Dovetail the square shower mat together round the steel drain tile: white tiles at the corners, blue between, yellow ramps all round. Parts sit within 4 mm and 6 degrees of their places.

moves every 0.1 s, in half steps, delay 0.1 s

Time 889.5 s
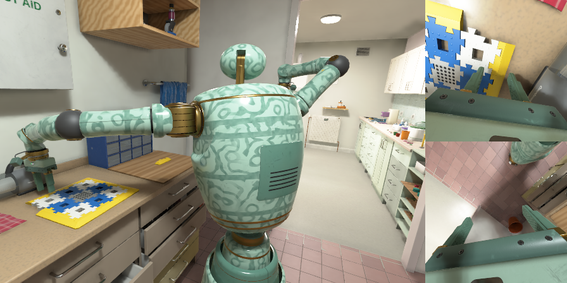C514 R598533566501600500414501449110e633473504 L344603450510599497406511533053e398531411

L563484578501502503500
L567494584503502503500e500486504
L567498584502502505500e498488514
L567498584502502505500
L567500584503502503500
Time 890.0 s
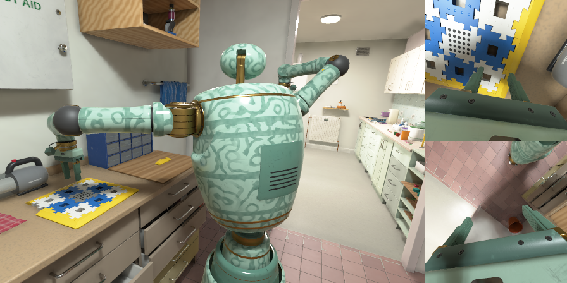C514 R598533566501600500414501449110e633473504 L361601471505600498406505535053e397529414

L566498586503502503500
L567500584503502503500
L567500584502502505500
L567500584502502505500
L567498584503502503500e501492564
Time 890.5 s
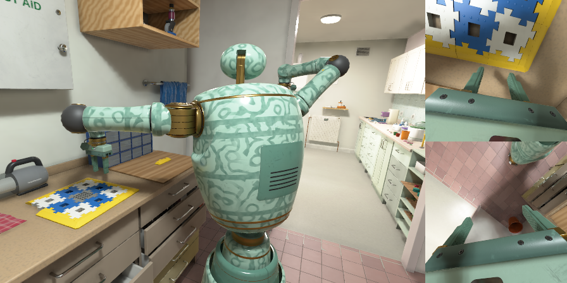C514 R598533566501600500414501449110e633473504 L379601494500600500407500536053e396529427

L565498583503502503500
L565498583502502505500
L567500584502502505500
L567498584502502505500
L567498584502502505500
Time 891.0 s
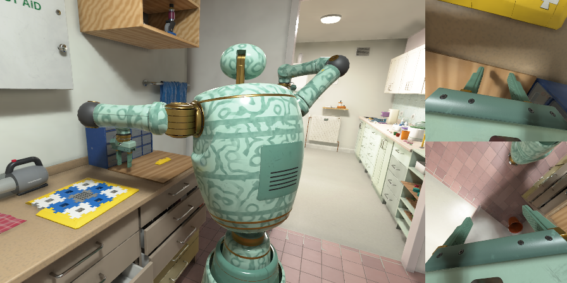C514 R598533566501600500414501449110e633473504 L397601517496600501408496538053e399528448

L565498583504502506500
L565498583504502506500e535496582
L567500584503504503500e543496584
L565498585503504503500
L565498583504502506500
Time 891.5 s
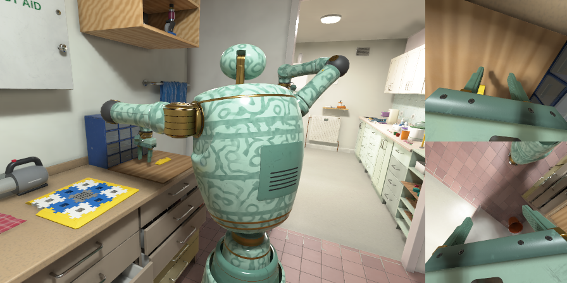C514 R598533566501600500414501449110e633473504 L416601540492600503409491540053e410528470

L564498580
L558500575503502503500
L545504556
L528506535
L511506514
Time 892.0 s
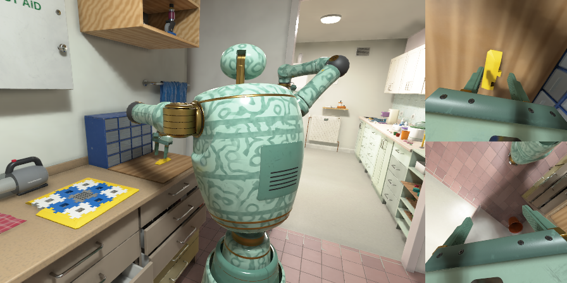C514 R598533566501600500414501449110e633473504 L431601559489599505410488541053e425531486

L503506503
hold
L500502500
hold
hold
